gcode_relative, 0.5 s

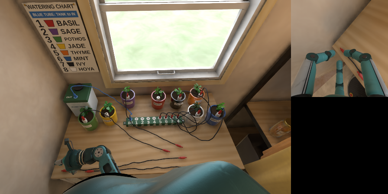R 480 139 114, 46 49 -74, -30 -70 -65, 28, tips 0 -22 152, 19 11 153, -19 11 153. Base. Head -40 52. Camera 88 -49 874, 47 -40 -78, -65 -76 0

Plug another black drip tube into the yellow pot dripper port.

G91 G1 X-5.5 Y7.9 Z-59.6 A5.8 B5.9 C-4.5 S27.9
